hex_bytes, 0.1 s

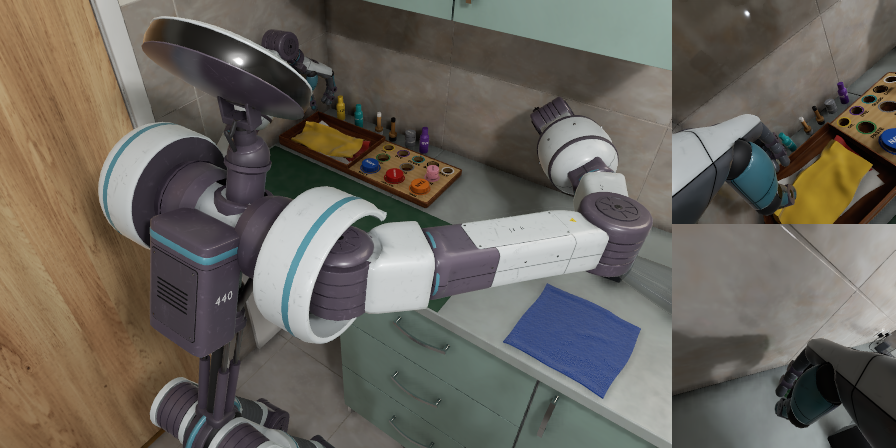R 605 894 1137, 0 100 0, 100 0 1, 4, tips 21 46 153, 30 70 155, 6 70 154. L -89 838 1553, 0 100 1, -77 0 -64, 31, tips 21 -32 153, 30 -84 155, 6 -84 154. Base. Camera 1004, -3 66 75, 100 5 0

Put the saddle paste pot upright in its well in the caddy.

7DC8578088027FF824EEB8007D27FC80D82D8008008207FE800800800800800800BD8800800800800800800800800800800800800
